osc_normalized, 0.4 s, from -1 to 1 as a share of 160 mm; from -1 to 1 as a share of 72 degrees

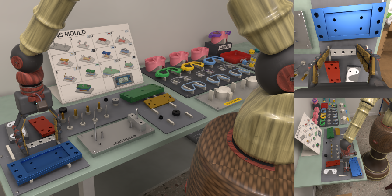R 671 47 30, 0 0 -100, 49 87 -1, 98. Base. Camera 108 604 573, 32 -83 -46, -93 -38 4

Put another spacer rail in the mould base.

[0.002, 0.000, -0.001, 0.000, 0.000, 0.000, -0.04, 0.000, 0.000, 0.000]
